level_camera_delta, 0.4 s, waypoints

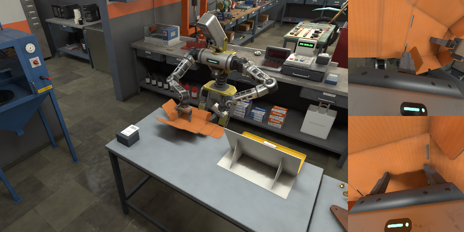R 55 1068 1542, 0 100 0, -81 0 58, 90. L 256 1021 1465, -51 84 18, -69 -53 49, 0. Base. Camera 1883, -2 56 83, 100 3 0

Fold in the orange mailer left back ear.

R501511501500500499501 L504504410507499512501
